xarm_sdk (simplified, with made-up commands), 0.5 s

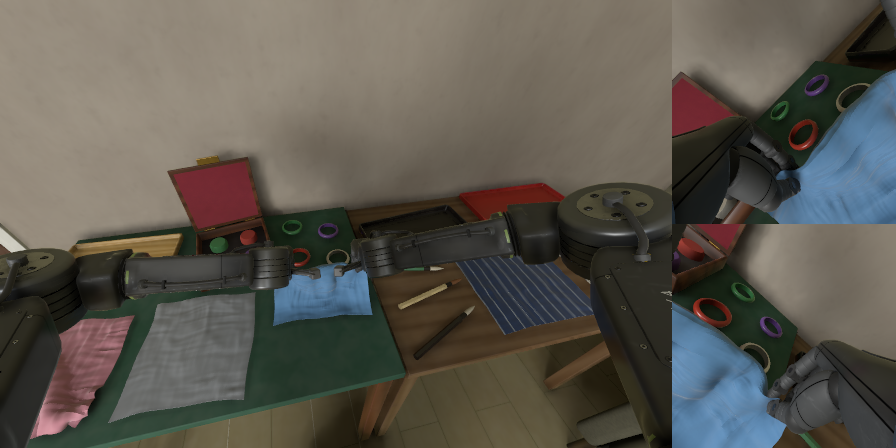R 561 -55 94, 10 1 -99, 98 14 10, 0, tips 14 31 103, 20 41 105, 3 38 103, -8 36 47, -18 35 43. L 539 116 95, 11 1 -99, -99 -12 -11, 0, tips 13 -30 103, 20 -40 105, 3 -39 104, -9 -36 47, -18 -35 43. Base. Head 0 41. Camera 139 0 608, 75 0 -66, 0 -100 0
right.set_servo_cartesian([561.4, -55.2, 94.4, 174.0, 0.1, 98.0])
right.set_gripper_position(0)
right.move_thumb(14.1, 31.1, 103.4)
right.move_index(19.8, 40.8, 105.0)
right.move_middle(2.5, 37.8, 103.4)
right.move_ring(-8.4, 35.7, 46.9)
right.move_little(-18.3, 34.9, 42.7)
left.set_servo_cartesian([538.6, 115.6, 94.9, -173.9, -0.2, -83.0])
left.set_gripper_position(0)
left.move_thumb(12.5, -29.9, 103.3)
left.move_index(20.0, -40.1, 104.6)
left.move_middle(3.3, -39.4, 103.9)
left.move_ring(-8.5, -36.2, 47.0)
left.move_little(-18.3, -34.7, 42.5)
base.move(0.0, 0.0, 0.0)
head.move(-0.1, 41.1)

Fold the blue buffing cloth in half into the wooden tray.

right.set_servo_cartesian([634.1, -72.6, 159.4, 161.2, 0.5, 90.4])
right.move_thumb(14.7, 46.4, 96.9)
right.move_index(16.8, 32.0, 99.9)
right.move_middle(4.5, 33.8, 100.4)
right.move_ring(-8.9, 35.1, 47.4)
right.move_little(-18.0, 34.9, 42.6)
left.set_servo_cartesian([632.6, 112.5, 159.6, -161.3, -0.6, -89.7])
left.move_thumb(14.4, -46.4, 97.0)
left.move_index(17.0, -31.8, 100.7)
left.move_middle(4.1, -32.8, 100.3)
left.move_ring(-9.0, -35.8, 46.6)
left.move_little(-17.6, -34.0, 43.1)
base.move(-0.1, 0.0, 0.0)
